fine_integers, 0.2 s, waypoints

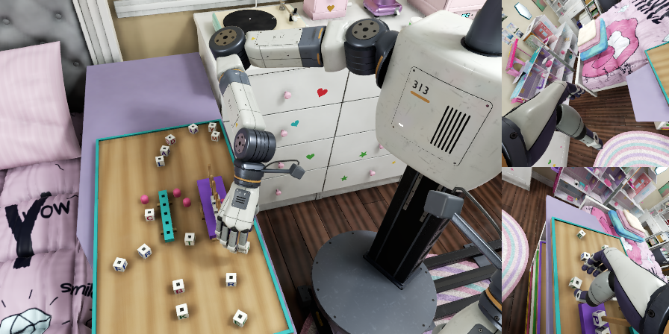R 476 -167 811, 0 -1 -100, 86 52 0, 42, tips 15 18 124, 21 75 125, 4 76 125, -13 76 122, -28 78 109. L 575 244 1094, 0 0 -100, -100 0 0, 96, tips 15 12 123, 21 -106 124, 4 -106 125, -13 -107 122, -28 -104 102. Base. Camera 779 212 1546, -45 -53 -72, -77 64 1
47576,-16653,81112,15430,27360,-91,4221,1522,1814,12437,2070,7514,12543,424,7556,12544,-1258,7607,12195,-2774,7790,10940,57511,24381,109377,22219,-22208,0,9600,1511,1201,12308,2106,-10566,12423,401,-10620,12530,-1251,-10691,12154,-2811,-10438,10221,0,0,0

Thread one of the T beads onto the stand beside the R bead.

47526,-16685,80519,15405,27373,-71,4231,1486,1777,12429,2057,7554,12542,427,7580,12540,-1256,7610,12192,-2776,7774,10947,57526,24422,109339,22216,-22205,1,9600,1511,1201,12308,2106,-10566,12423,401,-10620,12530,-1251,-10691,12154,-2811,-10438,10221,4,-2,0
